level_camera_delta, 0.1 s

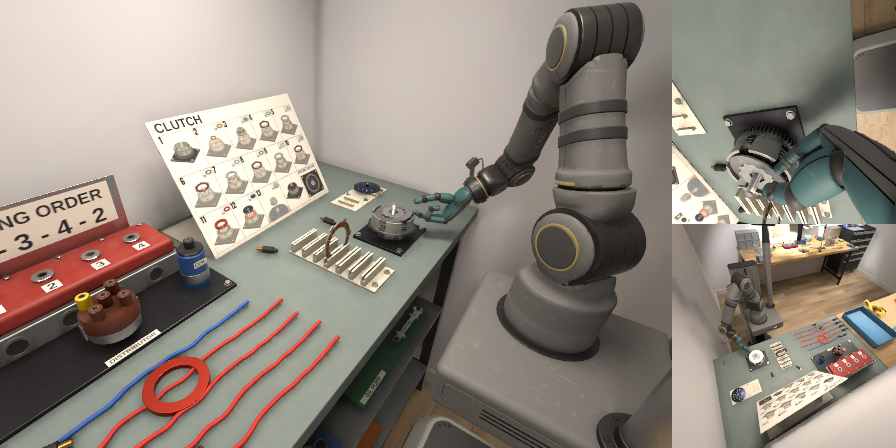R 205 373 715, -100 1 9, 0 99 -13, 6, tips 13 26 105, 14 53 106, 5 37 56. Base. Camera 452, 2 51 86, 100 -3 0

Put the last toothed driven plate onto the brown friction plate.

R508497500502497500501t500499500i499500499m500500503
